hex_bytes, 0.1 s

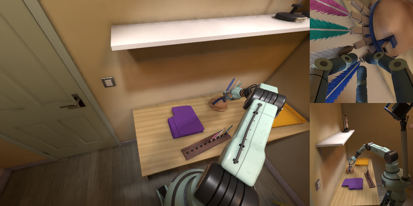R 603 680 689, -18 73 66, -72 36 -59, 16, tips 0 -16 147, 14 8 147, -14 9 146. Base. Camera 834, 0 76 66, 100 0 0

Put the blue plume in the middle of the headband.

800800800800800800F3A80081F8007E17EC80081C7F2800800800800
